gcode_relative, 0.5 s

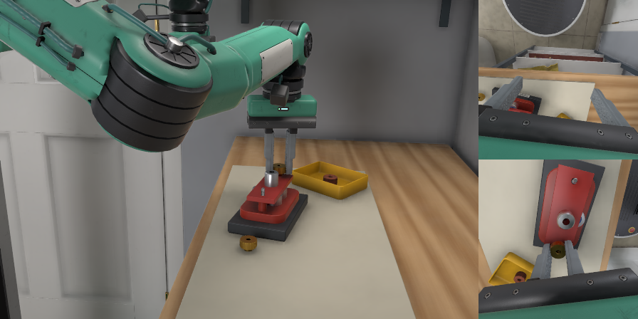R 494 80 86, 0 0 -100, -96 -28 0, 22. L 313 151 181, 0 0 -100, 0 100 0, 110. Camera 621 -777 382, -21 93 -31, 97 23 1

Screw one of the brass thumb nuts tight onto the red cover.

T1 G91 G1 X0.0 Y0.0 Z0.0 A0.1 B0.0 C-0.2 S33.5
